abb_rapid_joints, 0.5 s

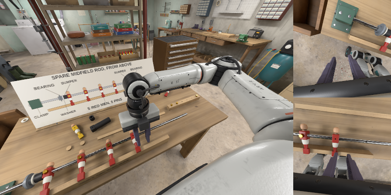R joints 88 34 -89 121 -83 92 89, 321 -100 942, -14 0 -99, -4 -100 1, 30. L joints 104 104 -97 130 -83 102 55, 239 418 965, -12 -5 -99, 47 -88 -1, 42. Torso joints 376. Base. Head -25 42. Camera 146 -35 1352, 67 -31 -67, -42 -91 0
T_ROB_R: MoveAbsJ [88.4,34.0,-88.7,120.5,-83.1,91.6,89.0], vmax, fine, tool0;
T_ROB_R: g_MoveTo 29.9;
T_ROB_L: MoveAbsJ [103.9,104.3,-97.3,130.4,-82.5,101.8,55.2], vmax, fine, tool0;
T_ROB_L: g_MoveTo 41.9;
Set_torso [376.3];
Set_base [0.0,0.0,0.0];
Set_head [-24.9,41.9];

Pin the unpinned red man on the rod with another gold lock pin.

T_ROB_R: MoveAbsJ [87.3,57.2,-88.4,119.4,-86.7,93.1,76.4], vmax, fine, tool0;
T_ROB_L: MoveAbsJ [104.0,104.3,-97.2,130.5,-82.5,101.8,55.3], vmax, fine, tool0;
